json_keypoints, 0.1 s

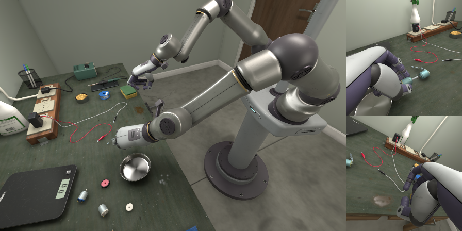R 703 9 98, 14 9 -99, 99 -2 13, 0, tips 18 36 113, 25 67 114, 6 36 98, -11 31 88. L 730 281 59, 20 -43 -88, -97 -18 -14, 15, tips 17 -36 137, 24 -68 138, 6 -68 138, -11 -28 70. Camera 593 657 524, -5 -73 -68, -100 8 0
{"right": {"points": [686.6, -1.1, 216.0, 693.1, 9.6, 96.2, 712.9, 9.2, 98.9], "thumb": [17.5, 35.8, 112.9], "index": [24.5, 66.7, 114.4], "middle": [5.5, 36.4, 98.3], "ring": [-10.9, 30.9, 87.7]}, "left": {"points": [706.0, 332.8, 164.8, 713.2, 277.9, 57.0, 747.3, 284.0, 61.8], "thumb": [17.2, -36.2, 136.6], "index": [23.9, -67.8, 138.0], "middle": [5.5, -67.6, 137.5], "ring": [-11.0, -27.6, 70.3]}}

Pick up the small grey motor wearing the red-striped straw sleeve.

{"right": {"points": [686.6, -0.9, 216.0, 692.9, 9.7, 96.2, 713.1, 9.3, 99.0], "thumb": [17.5, 35.6, 113.0], "index": [25.1, 66.8, 114.5], "middle": [5.5, 36.2, 98.2], "ring": [-10.9, 31.0, 87.9]}, "left": {"points": [685.2, 345.2, 162.1, 707.8, 282.4, 61.8, 727.1, 285.4, 66.3], "thumb": [18.7, -63.2, 125.6], "index": [22.9, -53.3, 132.4], "middle": [5.5, -54.1, 131.0], "ring": [-10.9, -27.7, 70.9]}}
